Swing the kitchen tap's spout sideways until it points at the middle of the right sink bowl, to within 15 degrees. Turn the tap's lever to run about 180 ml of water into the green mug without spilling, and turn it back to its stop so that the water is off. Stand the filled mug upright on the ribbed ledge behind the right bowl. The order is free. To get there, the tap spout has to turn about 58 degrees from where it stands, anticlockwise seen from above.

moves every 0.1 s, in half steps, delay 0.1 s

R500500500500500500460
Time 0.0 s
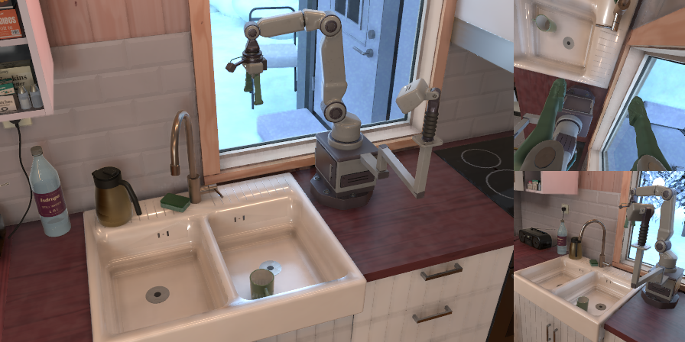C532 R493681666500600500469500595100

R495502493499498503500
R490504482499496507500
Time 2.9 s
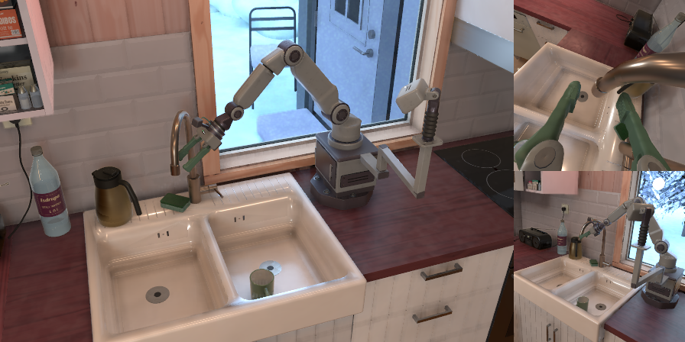C532 R436709605428559463455500589060

R465526484
R477518488
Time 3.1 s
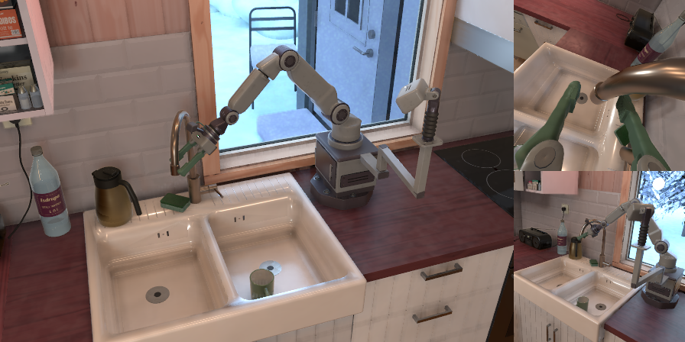C532 R431712603428559464455500590054

R489508494
hold
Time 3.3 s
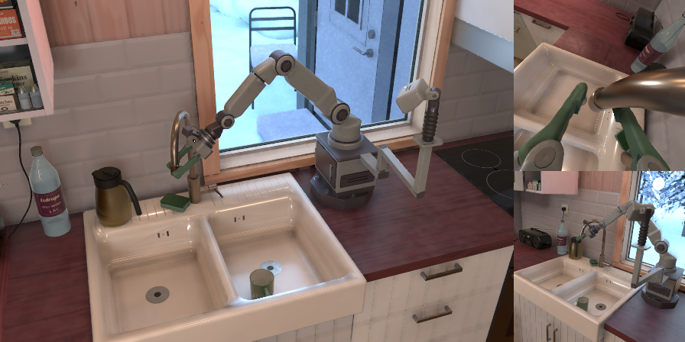C532 R429714602428559464455500590040

hold
R500500500500500500477
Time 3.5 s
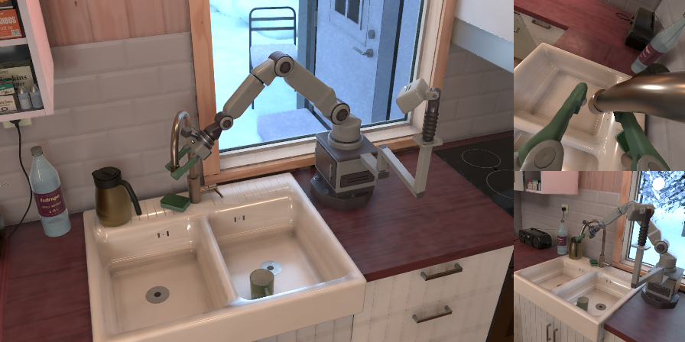C532 R429714602428559464455500590040

hold
hold
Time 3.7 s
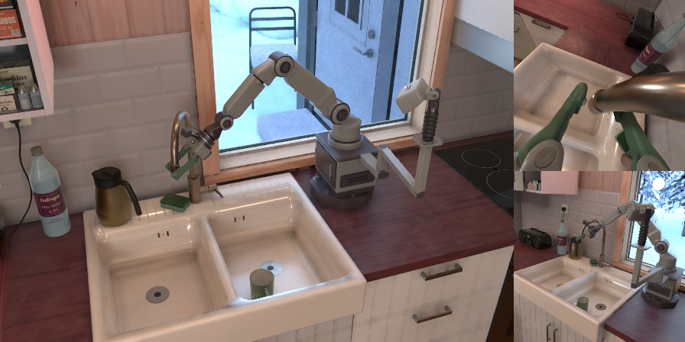C532 R429714602428559464455500590030

hold
hold
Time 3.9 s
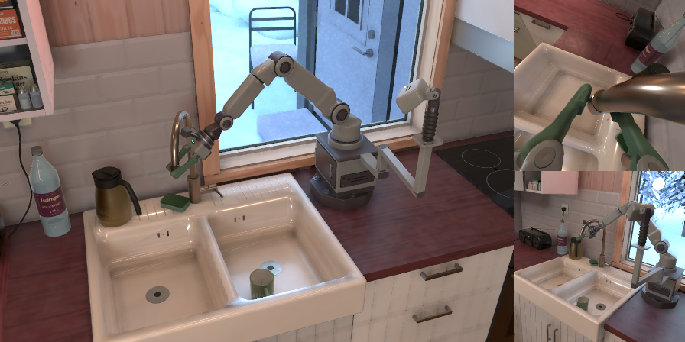C532 R429714602428559464455500590027

hold
R513500499500498500500
R528498499
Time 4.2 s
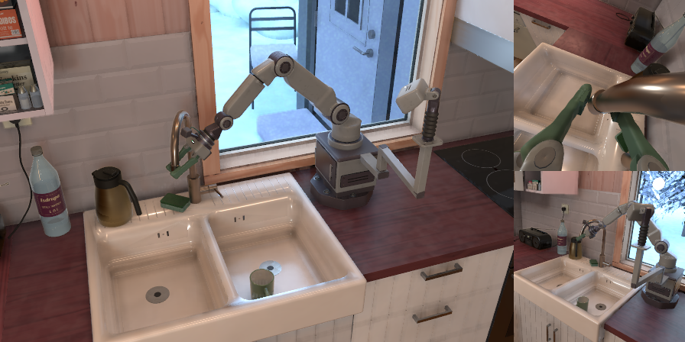C532 R429714602428559464455500589027

R550498500500496500500
R570498505501492502500
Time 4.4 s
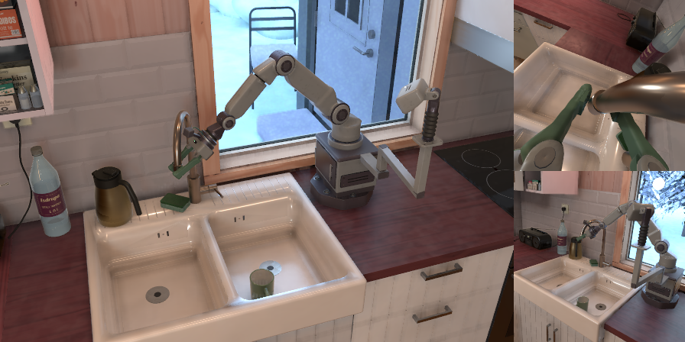C532 R433714602428559463454501589026

R581498511501488502500
R584498518503488501500
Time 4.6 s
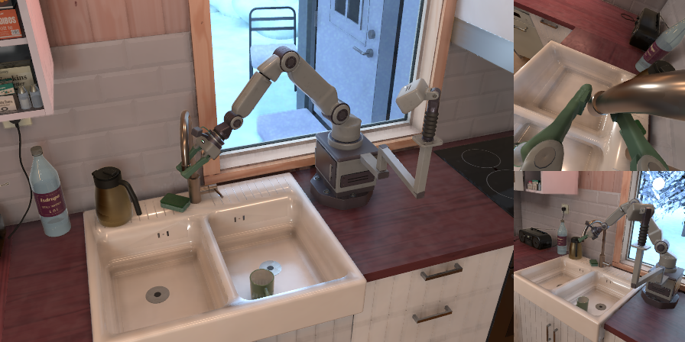C532 R442714602430558459450502587025

R583498527504486500500
R581498533505482502500
